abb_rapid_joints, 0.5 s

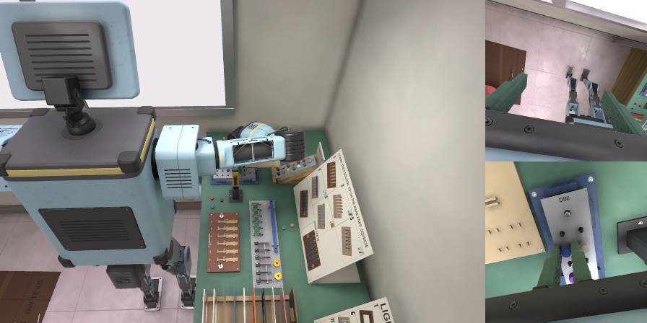R joints 83 81 -112 118 -113 59 -45, 288 -416 45, 0 0 -100, -100 1 0, 16. L joints -17 146 38 97 137 -83 36, 418 261 475, 0 0 -100, 0 -100 0, 110. Torso joints 512. Base. Camera -574 -401 1146, 63 -2 -77, -3 -100 0
T_ROB_R: MoveAbsJ [83.3,80.6,-112.3,118.2,-112.6,58.9,-45.1], vmax, fine, tool0;
T_ROB_R: g_MoveTo 15.9;
T_ROB_L: MoveAbsJ [-17.4,145.5,38.4,97.4,137.4,-82.6,35.9], vmax, fine, tool0;
T_ROB_L: g_MoveTo 110.0;
Set_torso [512.1];
Set_base [0.0,0.0,0.0];

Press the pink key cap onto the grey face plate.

T_ROB_R: MoveAbsJ [83.4,93.4,-109.8,118.8,-108.1,59.0,-59.2], vmax, fine, tool0;
Set_base [0.1,0.0,0.0];
